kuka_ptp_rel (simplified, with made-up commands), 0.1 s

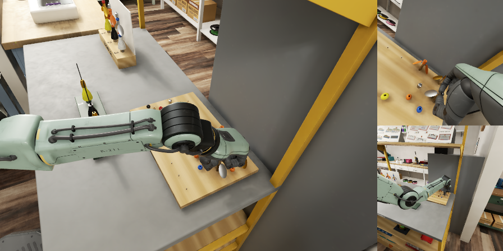R joints 33 36 61 16 -59 -25, 733 -342 50, 6 -1 -100, 98 -20 6, 1, tips 22 40 128, 25 68 130, 8 52 88, -13 48 79. Torso joints 720. Base. Camera 408 -553 570, 48 51 -72, 77 -64 6

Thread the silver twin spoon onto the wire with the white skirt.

GRIP(0.0)
SET_middle({middle_x 0.0, middle_y 0.0, middle_z -1.1})
